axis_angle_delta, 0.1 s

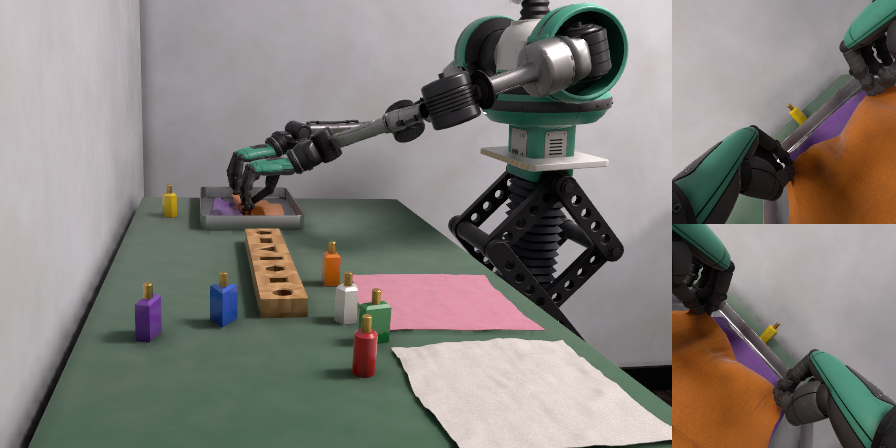R 683 -213 44, 36 8 -93, 88 30 37, 0, tips 19 45 121, 22 51 126, 7 47 125, -12 47 121, -28 49 109. L 669 -21 49, 39 0 -92, -92 13 -38, 0, tips 21 -45 121, 22 -55 125, 5 -38 120, -13 -47 122, -28 -49 109. Base. Camera 767 1430 370, -20 -95 -24, -98 19 5

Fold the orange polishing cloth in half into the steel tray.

right position: 1.4 0.0 -0.6; rotation: -0.46 -0.79 -0.42 0.2; thumb: 0.1 2.5 -1.4; index: -0.4 -2.5 -1.3; middle: -0.3 -0.9 -0.6; ring: 0.0 0.1 0.0; little: 0.0 0.0 0.0
left position: 1.3 -0.1 -0.6; rotation: -0.21 -0.97 0.10 0.2; thumb: -0.1 -2.4 -1.5; index: -0.3 2.1 -1.0; middle: 0.0 0.1 0.0; ring: 0.0 0.0 0.0; little: 0.0 -0.1 0.0
